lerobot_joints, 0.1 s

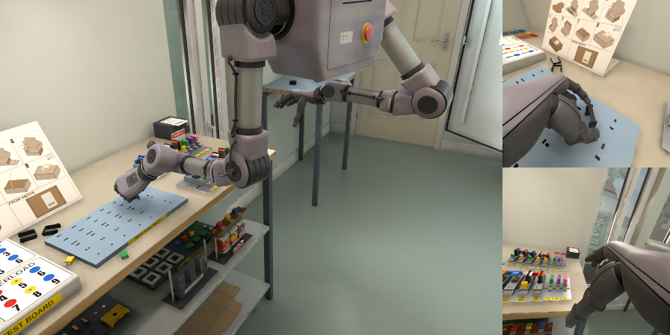R joints -46 11 139 17 -26 17, 316 -239 211, 45 38 -81, 89 -17 42, 96, tips 15 -12 123, 26 105 124, 5 106 125, -16 106 122, -40 102 103. L joints -6 3 86 -27 -40 98, 494 336 52, 54 -28 -79, -37 -92 8, 31, tips 15 -14 124, 23 -78 125, 5 -44 70, -11 -40 63, -27 -38 57. Torso joints 641. Base. Camera -562 810 655, 64 -63 -44, -71 -71 -3
{"right_j1.pos": -45.8, "right_j2.pos": 11.4, "right_j3.pos": 138.7, "right_j4.pos": 17.2, "right_j5.pos": -25.9, "right_j6.pos": 17.0, "right_grip.pos": 100, "right_thumb_x.pos": 15.0, "right_thumb_y.pos": -12.1, "right_thumb_z.pos": 123.1, "right_index_x.pos": 25.9, "right_index_y.pos": 105.5, "right_index_z.pos": 124.4, "right_middle_x.pos": 5.0, "right_middle_y.pos": 106.4, "right_middle_z.pos": 125.3, "right_ring_x.pos": -16.1, "right_ring_y.pos": 106.2, "right_ring_z.pos": 121.7, "right_little_x.pos": -39.7, "right_little_y.pos": 102.0, "right_little_z.pos": 103.2, "left_j1.pos": -5.9, "left_j2.pos": 3.1, "left_j3.pos": 85.8, "left_j4.pos": -27.3, "left_j5.pos": -40.1, "left_j6.pos": 98.4, "left_grip.pos": 33, "left_thumb_x.pos": 14.8, "left_thumb_y.pos": -14.5, "left_thumb_z.pos": 124.2, "left_index_x.pos": 23.3, "left_index_y.pos": -77.7, "left_index_z.pos": 125.5, "left_middle_x.pos": 5.0, "left_middle_y.pos": -44.1, "left_middle_z.pos": 70.2, "left_ring_x.pos": -11.4, "left_ring_y.pos": -40.1, "left_ring_z.pos": 63.1, "left_little_x.pos": -27.1, "left_little_y.pos": -37.6, "left_little_z.pos": 57.2, "t1.pos": 641.2, "forward.pos": 0.0, "left.pos": 0.0, "turn_left.pos": 0.0}

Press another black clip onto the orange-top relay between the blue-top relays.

{"right_j1.pos": -45.8, "right_j2.pos": 11.4, "right_j3.pos": 138.7, "right_j4.pos": 17.2, "right_j5.pos": -25.9, "right_j6.pos": 17.0, "right_grip.pos": 100, "right_thumb_x.pos": 15.0, "right_thumb_y.pos": -12.0, "right_thumb_z.pos": 123.1, "right_index_x.pos": 25.9, "right_index_y.pos": 105.4, "right_index_z.pos": 124.4, "right_middle_x.pos": 5.0, "right_middle_y.pos": 106.3, "right_middle_z.pos": 125.3, "right_ring_x.pos": -16.1, "right_ring_y.pos": 106.2, "right_ring_z.pos": 121.8, "right_little_x.pos": -39.7, "right_little_y.pos": 102.0, "right_little_z.pos": 103.2, "left_j1.pos": -5.9, "left_j2.pos": 3.1, "left_j3.pos": 85.9, "left_j4.pos": -27.2, "left_j5.pos": -40.2, "left_j6.pos": 98.3, "left_grip.pos": 33, "left_thumb_x.pos": 14.4, "left_thumb_y.pos": -14.8, "left_thumb_z.pos": 124.2, "left_index_x.pos": 23.2, "left_index_y.pos": -78.7, "left_index_z.pos": 125.5, "left_middle_x.pos": 5.0, "left_middle_y.pos": -43.5, "left_middle_z.pos": 73.2, "left_ring_x.pos": -11.5, "left_ring_y.pos": -40.0, "left_ring_z.pos": 65.5, "left_little_x.pos": -27.1, "left_little_y.pos": -37.8, "left_little_z.pos": 59.4, "t1.pos": 641.2, "forward.pos": 0.0, "left.pos": -0.1, "turn_left.pos": 0.0}
